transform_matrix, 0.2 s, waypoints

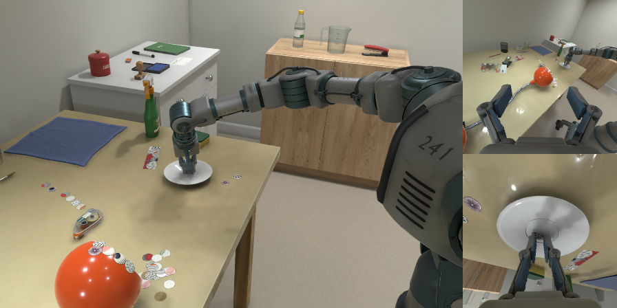R 592 -486 29, 5 -35 -94, 92 38 -9, 13. L 460 414 359, 53 -82 -22, -80 -57 19, 96. Base. Camera 273 540 685, 15 -86 -49, -98 -19 2
right matrix: -0.390 0.919 0.051 0.592 0.856 0.383 -0.348 -0.486 -0.340 -0.092 -0.936 0.029; gripper: 0.013
left matrix: 0.284 -0.797 0.533 0.460 -0.075 -0.573 -0.816 0.414 0.956 0.192 -0.222 0.359; gripper: 0.096
base: 0.000 0.000 0.000

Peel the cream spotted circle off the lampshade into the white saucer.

right matrix: -0.354 0.923 0.152 0.593 0.872 0.384 -0.304 -0.486 -0.340 0.025 -0.940 0.027
left matrix: 0.284 -0.797 0.533 0.460 -0.076 -0.573 -0.816 0.414 0.956 0.191 -0.223 0.359
